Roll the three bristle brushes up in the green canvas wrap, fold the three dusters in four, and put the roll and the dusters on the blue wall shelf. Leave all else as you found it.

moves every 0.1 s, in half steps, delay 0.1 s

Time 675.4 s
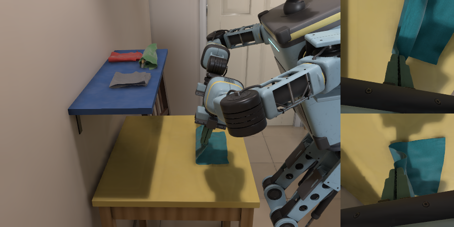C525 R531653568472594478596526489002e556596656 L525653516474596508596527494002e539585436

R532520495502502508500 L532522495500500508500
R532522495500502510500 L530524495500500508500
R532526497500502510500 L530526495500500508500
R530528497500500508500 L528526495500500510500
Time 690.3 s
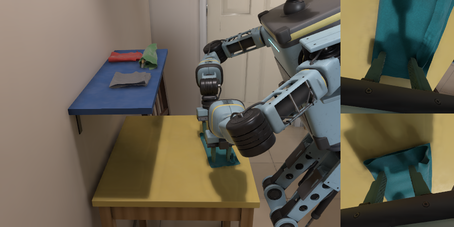C525 R537673558505598480600497507046e551605643 L540672516502599514600497506046e543597434

R514504501 L514502501
R512504502500500498510 L514502499500500498510
R512504502 L512502500
R512504502502500498510 L510504500500500498509
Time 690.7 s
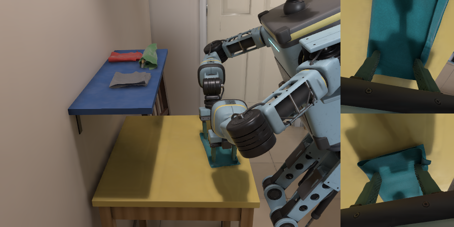C525 R540673558504598480600497507066e551605643 L543672516502599513600497506066e543598434

R514504501 L512502502
R512504502500500498509 L512502502500500500510
R514504501 L514502501
R512504502500502498510 L512502502500500498510
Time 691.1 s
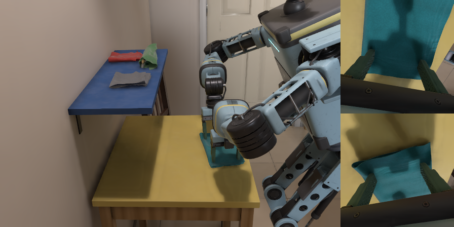C525 R542672558505598480600497507085e552605644 L545672516502599513600497506085e544598434

R514504501 L512502500
R512504504 L512502500
hold
hold
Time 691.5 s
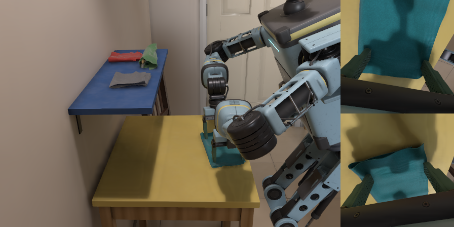C525 R544672558504598480600497506095e552606645 L547672517503599513600497506095e544599434

hold
R502502500 L500500500500498500497
R502486502504498500500 L500488500498496500500
R502468506506494502500 L500472500498492500493
R500456508506490504500 L498464500496484500500
